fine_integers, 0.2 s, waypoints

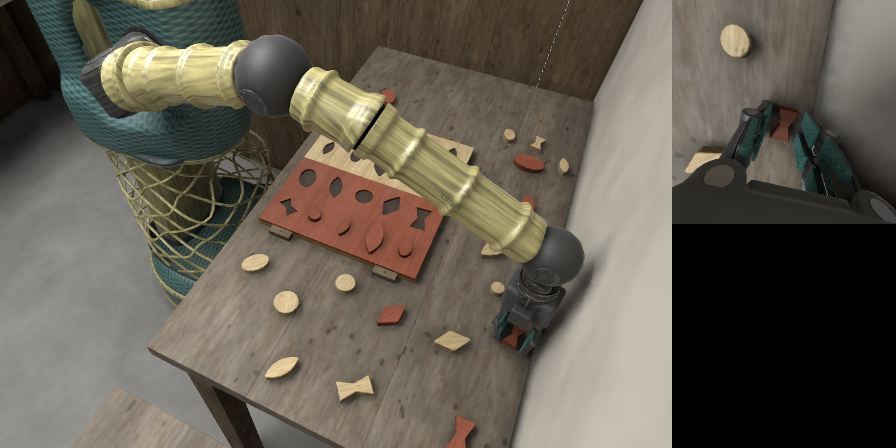R 1005 -298 26, 6 0 -100, 98 -17 6, 40. Base. Camera 906 -813 852, -29 55 -78, 88 47 0
100471,-29780,2578,23739,19945,723,4002,0,0,0

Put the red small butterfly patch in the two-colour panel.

100474,-29791,2557,23743,19946,720,102,19,0,2
